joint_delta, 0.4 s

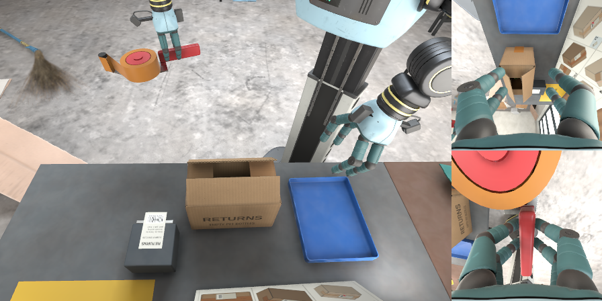R joints 66 83 -68 113 -91 88 -32, 408 -372 306, -1 5 -100, -49 -87 -4, 15, tips 19 -15 130, 19 16 131, -19 15 131, -19 -16 131. L joints 91 74 -96 130 -97 67 103, 423 202 319, 24 -24 -94, 70 71 0, 67, tips 19 41 131, 19 -41 131, -19 -42 131, -19 42 131. Torso joints 841. Base. Camera 823 242 739, -45 -41 -79, -68 73 1

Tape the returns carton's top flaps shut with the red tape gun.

R497409532335659446569486t500526486i500458470m500459470r500541471 L473317501383461487576500t500500500i500500500m500501500r500500500
